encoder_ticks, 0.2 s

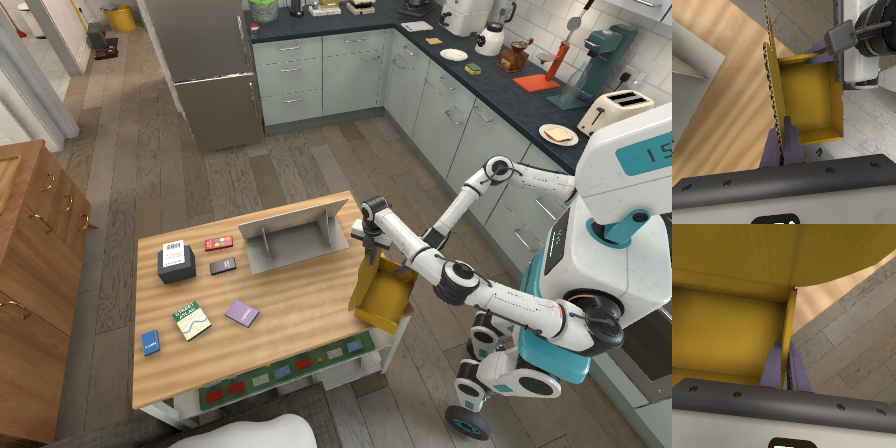R joints 94 -5 -127 74 -93 52 81, 518 38 801, 28 1 -96, 6 -100 1, 9. L joints 97 14 -103 45 -75 89 -57, 606 161 965, -5 -1 -100, -100 -6 5, 3. Torso joints 378. Base. Camera 410 791 1913, 30 -57 -76, -87 -49 2
3119,1992,603,2895,989,2638,2967,9,3150,2206,872,2557,1198,3060,1402,3,378,0,0,2048

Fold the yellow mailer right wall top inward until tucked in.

3087,1983,595,2858,985,2625,2950,0,3132,2190,869,2524,1201,3060,1387,0,376,0,0,2048
